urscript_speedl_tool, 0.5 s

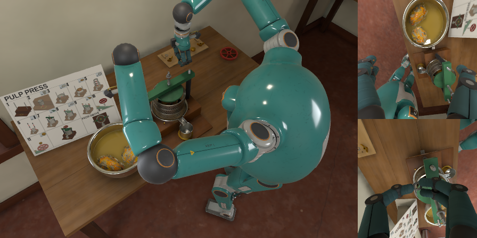R 23 805 846, 0 100 1, 47 1 -88, 9, tips 0 -15 129, 12 11 131, -12 12 131. L -133 727 531, 0 100 0, -38 0 93, 126, tips 0 88 137, 12 -87 139, -12 -87 139. Base. Camera 1104, 2 83 56, 100 -2 0

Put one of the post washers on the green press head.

speedl(in_tool([-0.014, 0.075, -0.021, 0.01, 0.01, -0.28]), a=5) # right
rq_move(255) # right
set_thumb([0.000, 0.000, 0.000]) # right
set_index([0.000, 0.000, 0.000]) # right
set_middle([0.000, 0.000, 0.000]) # right
speedl(in_tool([0.000, 0.000, 0.000, 0.00, 0.00, 0.00]), a=5) # left
rq_move(0) # left
set_thumb([0.000, 0.000, 0.000]) # left
set_index([0.000, 0.000, 0.000]) # left
set_middle([0.000, 0.000, 0.000]) # left
set_base([0.000, 0.000, 0.000])
